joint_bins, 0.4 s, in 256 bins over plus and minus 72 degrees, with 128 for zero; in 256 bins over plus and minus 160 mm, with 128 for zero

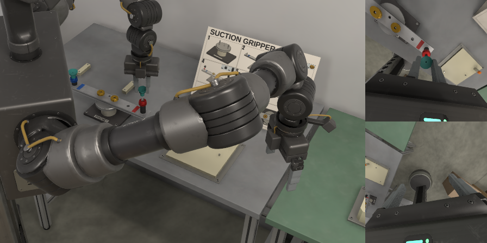R joints 126 25 -126 89 -72 33 148, 574 -267 418, 0 0 -100, 0 -100 0, 110. L joints 94 60 -115 125 -71 -11 -137, 383 380 179, 0 0 -100, 94 -33 0, 27. Torso joints 939. Base. Camera 104 -1017 1311, 22 71 -67, 96 -26 3

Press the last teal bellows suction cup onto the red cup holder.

128 128 128 128 128 128 128 255 127 128 128 127 129 128 127 55 128 128 128 128
